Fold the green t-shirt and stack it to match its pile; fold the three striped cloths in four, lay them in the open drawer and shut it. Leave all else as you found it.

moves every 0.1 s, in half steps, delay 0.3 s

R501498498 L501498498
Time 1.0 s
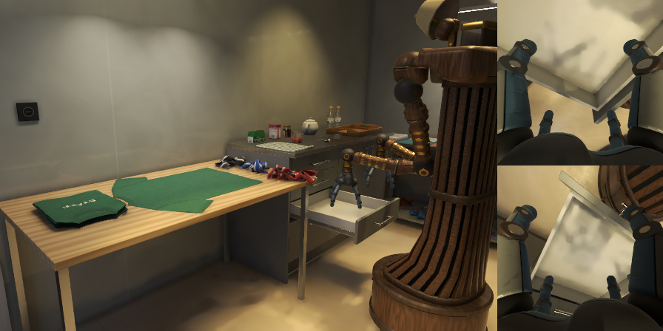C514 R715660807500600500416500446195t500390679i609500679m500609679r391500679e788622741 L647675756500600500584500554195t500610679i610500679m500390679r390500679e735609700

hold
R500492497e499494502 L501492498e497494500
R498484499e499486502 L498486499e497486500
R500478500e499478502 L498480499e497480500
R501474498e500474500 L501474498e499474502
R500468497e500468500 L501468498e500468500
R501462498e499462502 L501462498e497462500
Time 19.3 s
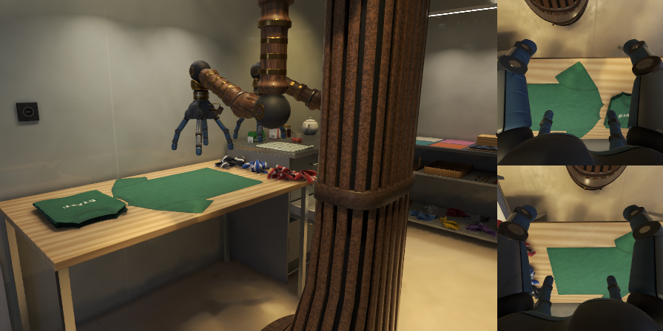C514 R510560646500600500400500500195t500390679i609500679m500609679r391500679e596522596 L452562586500600500500500400195t500610679i610500679m500390679r390500679e515522509

B511540500
B509536500
B508531500
B507526499
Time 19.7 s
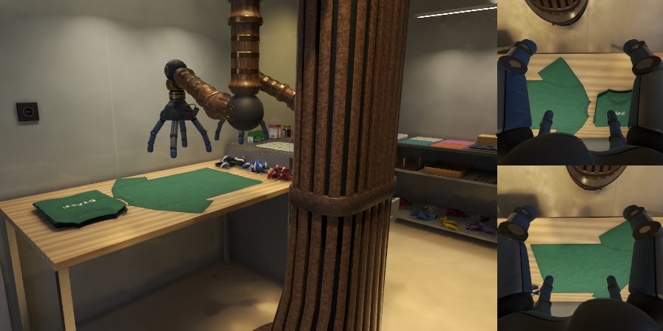C514 R492560635500600500400500500195t500390679i609500679m500609679r391500679e576522585 L435562575500600500500500400195t500610679i610500679m500390679r390500679e496522497

B505521499
B504516500
B503511500
B501506500
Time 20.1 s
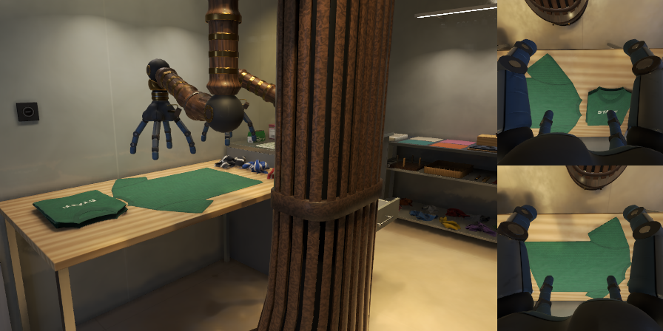C514 R479560627500600500400500500195t500390679i609500679m500609679r391500679e564522577 L421562567500600500500500400195t500610679i610500679m500390679r390500679e483522490

hold
hold
hold
hold
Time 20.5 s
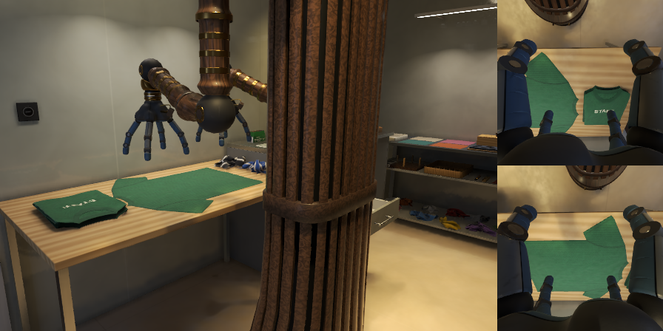C514 R473560624500600500400500500195t500390679i609500679m500609679r391500679e559522574 L415562564500600500500500400195t500610679i610500679m500390679r390500679e478522487

hold
hold
hold
hold
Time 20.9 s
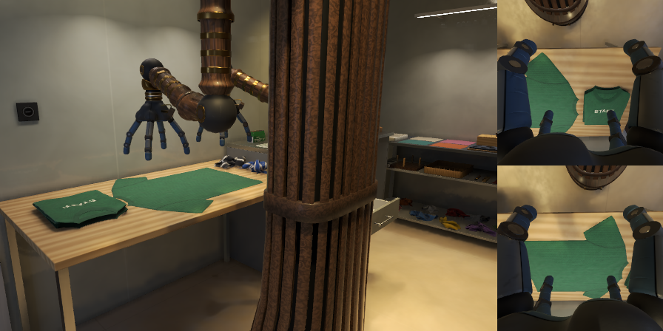C514 R474560624500600500400500500195t500390679i609500679m500609679r391500679e559522574 L416562564500600500500500400195t500610679i610500679m500390679r390500679e478522487

hold
hold
Li507500497r493500497
Li519500491r481500491
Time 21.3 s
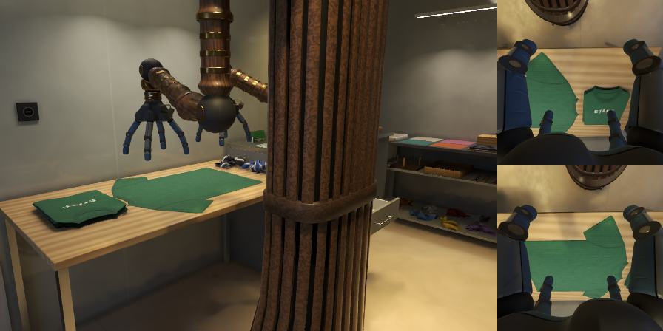C514 R473560624500600500400500500195t500390679i609500679m500609679r391500679e559522574 L416562564500600500500500400195t500610679i610500679m500390679r390500679e478522487

Li526500487r474500487
Li523500487r477500487
Li516500489r484500489
Li512500490r488500490
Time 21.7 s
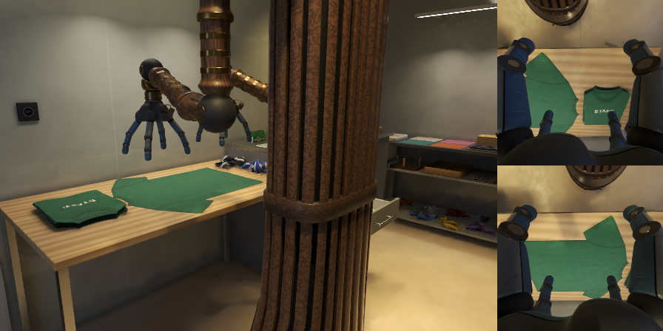C514 R474560624500600500400500500195t500390679i609500679m500609679r391500679e559522574 L416562564500600500500500400195t500610679i616500676m500390679r384500676e478522487

hold
hold
Ri501500500r499500500
Ri507500497r493500497
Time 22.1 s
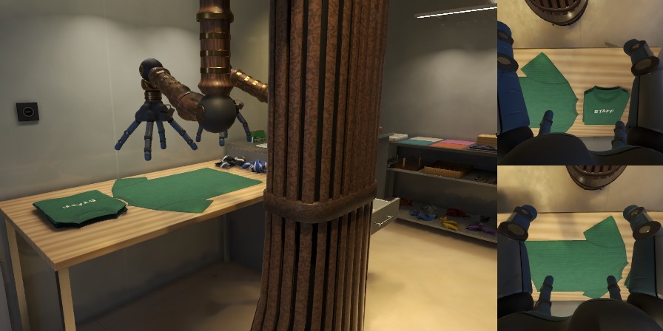C514 R473560624500600500400500500195t500390679i609500679m500609679r391500679e559522574 L416562564500600500500500400195t500610679i641500662m500390679r359500662e478522487

Ri517500492r483500492
Ri526500486r474500486
Ri529500482r471500482
Ri521500486
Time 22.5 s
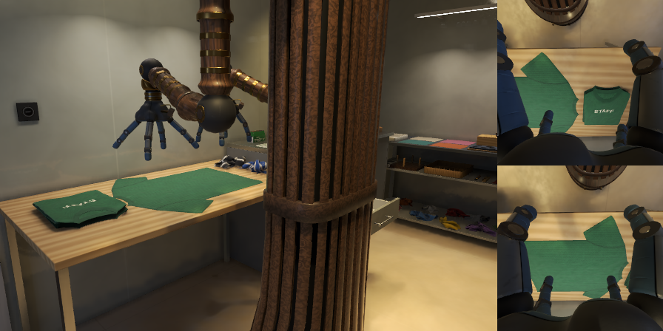C514 R473560624500600500400500500195t500390679i611500679m500609679r389500679e559522574 L416562564500600500500500400195t500610679i646500657m500390679r354500658e478522487

Rr489500491
Ri504500496r495500496
hold
Ri501500499 L501500498
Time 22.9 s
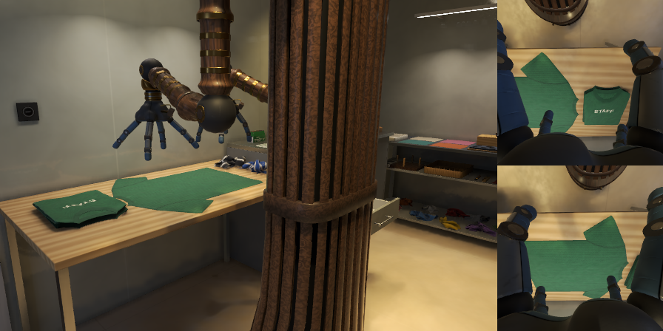C514 R473560624500600500400500500195t500390679i642500661m500609679r359500661e559522574 L416562564500600500500500400195t500610679i646500657m500390679r354500657e478522487

R501506498e496506502 L501506498e498506503
R501516498e496518502 L501516498e498518503
R503526500e498530503 L503526500e498530503
R503536500e499538502 L503536500e499538502
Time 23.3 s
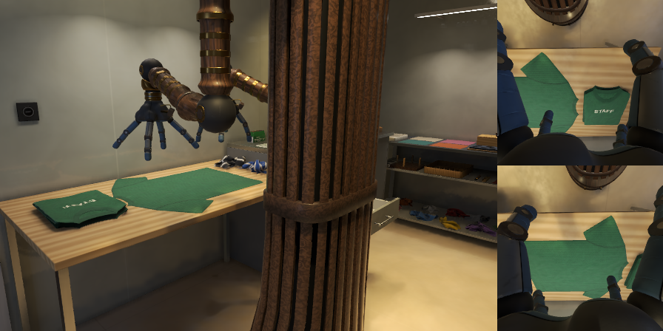C514 R473560624500600500400500500195t500390679i645500658m500609679r353500657e559522574 L416562564500600500500500400195t500610679i646500657m500390679r354500657e478522487

R501546498e500540500 L501544498e499540502
R501550498e500540500 L501550498e500540500
R501544498e500540500 L501544498e500540500
R503538500e497540500 L502538497e499540502
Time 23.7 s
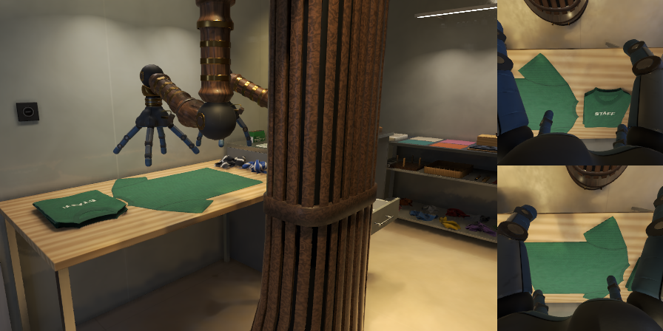C514 R473566624500600500400500500195t500390679i646500657m500609679r354500657e559528574 L416568564500600500500500400195t500610679i646500657m500390679r354500657e478528487

R501538498e497540500 L503538500e497540500
R501540498e499540502 L503540500e497540500
R501536498e499540502 L501536498e498540503
R503536500e497540500 L501538498e498540503
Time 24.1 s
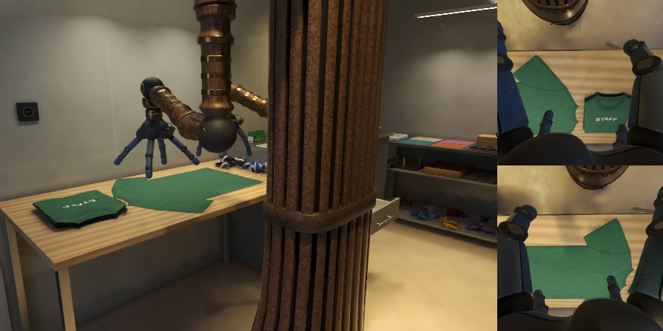C514 R473576624500600500400500500195t500390679i646500657m500609679r354500657e559537574 L416578564500600500500500400195t500610679i646500657m500390679r354500657e479537487

R503540500e497540500 L501540498e499540502
R501540498e499540502 L501540498e499540502
R501536498e498540503 L503534500e498540503
R501538498e499540502 L503536500e498540503
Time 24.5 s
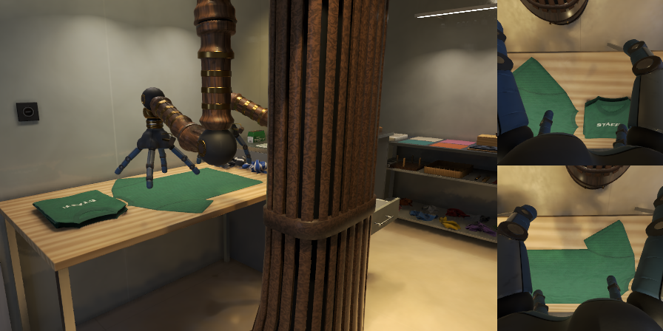C514 R473585624500600500400500500195t500390679i646500657m500609679r354500657e559546574 L416587564500600500500500400195t500610679i646500657m500390679r354500657e479546486

R501538498e497540500 L501538498e498540503
R501538498e497540500 L501540498e499540502
R503538500e499540502 L501540498e499540502
R503538500e499540502 L501538498e498540503
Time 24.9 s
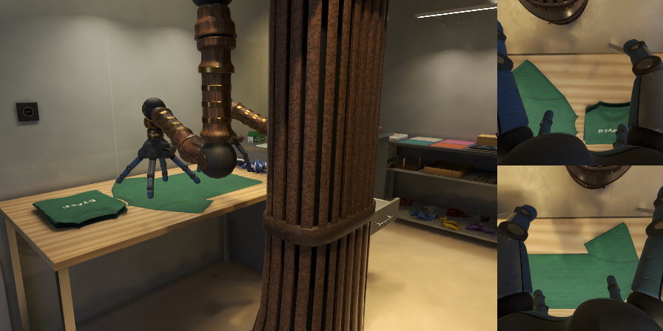C514 R473594624500600500400500500195t500390679i646500657m500609679r354500657e559555574 L416596564500600500500500400195t500610679i646500657m500390679r354500657e479555486

R501534498e496540502 L501532498e498540503
R501526498e495540504 L503524500e495540504
R501514498e495526504 L503514500e495526504
hold
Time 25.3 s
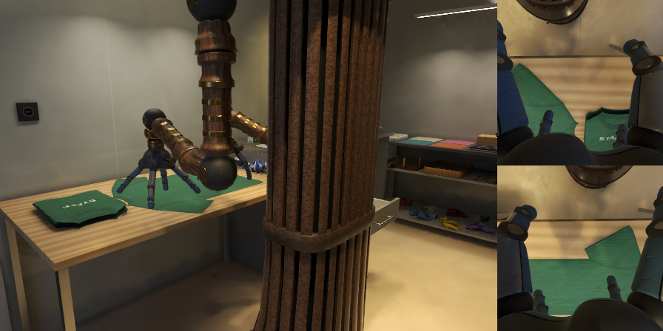C514 R474603624500600500400500500195t500390679i646500657m500609679r354500657e559564574 L416605564500600500500500400195t500610679i646500657m500390679r354500657e479564487

L500500500
L501502498
hold
hold
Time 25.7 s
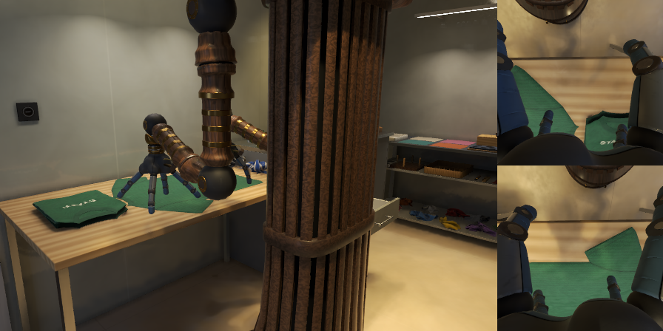C514 R473607624500600500400500500195t500390679i646500657m500609679r354500657e559570574 L416609564500600500500500400195t500610679i646500657m500390679r354500657e478570487

R516504529500508500500t500504500m500496500 L512504511500492500500t500496500m500504500
R530508561500516500500t500508500m500493500 L523508523500484500500t500492500m500508500
R535508571500518500500t500512500m500488500 L529510528500482500500t500488500m500512500
R535506569500518500500t500510500m500489500 L529510528500482500500t500490500m500511500
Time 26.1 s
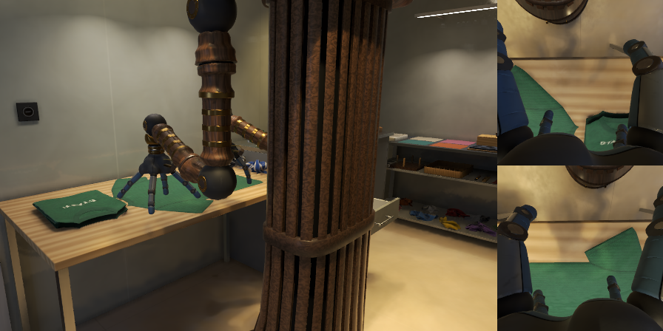C514 R473607624500600500400500500195t500390679i646500657m500609679r354500657e559570574 L416609564500600500500500400195t500610679i646500657m500390679r354500657e478570487

R535506569502518501500t500508500m500489500 L528510527500482500500t500492500m500511500
R535506569502518501500t500506500m500489500 L524508525502482501500t500494500m500511500
R534508566500518500500t500505500m500489500 L527508524502482501500t500495500m500511500
R534508566501518498500t500506500m500489500 L527510524501482498500t500494500m500511500
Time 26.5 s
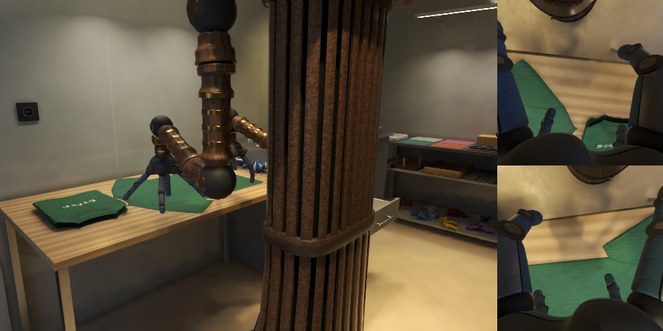C514 R480609639500600499401500513176t500402679i646500657m500598679r354500657e558569577 L421611570500600499513499401176t500598679i646500657m500402679r354500657e478570488

R533506568503518500500t500507500m500489500 L526510526501482498500t500493500m500511500
R533506568502518501500t500508500m500489500 L526510529500482500500t500492500m500511500
R535506569502518501500t500508500m500489500 L526510526500482500500t500492500m500512500
R534506566501518498500t500508500m500489500 L526508526503482500500t500492500m500512500
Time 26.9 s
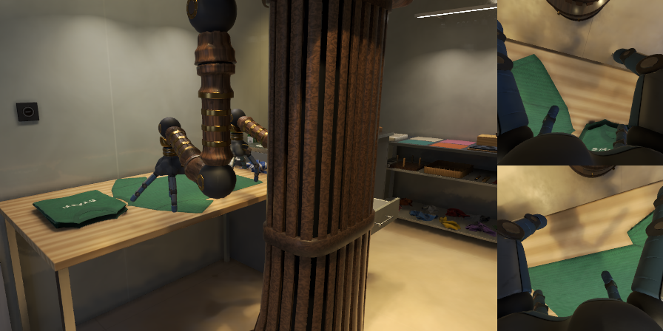C514 R488611654500600499404500527155t500410679i646500657m500585679r354500657e555569581 L427614576500600499528500404155t500590679i646500657m500415679r354500657e478570489

R534506566501518498500t500508500m500488500 L526508526503482500500t500492500m500512500
R534506566503518500500t500508500m500488500 L526510526500482500500t500492500m500512500
R533506568503518500500t500508500m500488500 L527510524500482500500t500492500m500512500
R533506568503518500500t500508500m500488500 L526508526502482501500t500492500m500512500
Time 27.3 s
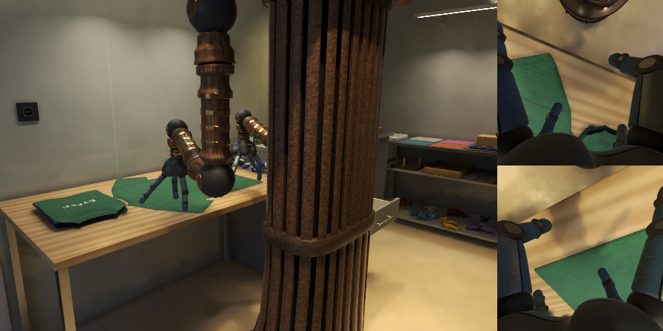C514 R495612670500600499408500540133t500420679i646500657m500572679r354500657e551568587 L432616583500600500542500409132t500580679i646500657m500429679r354500657e477570491

R533504568502516501500t500511500m500487500 L526508526503482500500t500489500m500512500
R531504566502516501500t500512500m500487500 L526508526501482498500t500488500m500513500
R534506566501518498500t500512500m500487500 L524510525500482500500t500488500m500513500
R533506565501518498500t500513500m500487500 L524510525500482500500t500487500m500513500
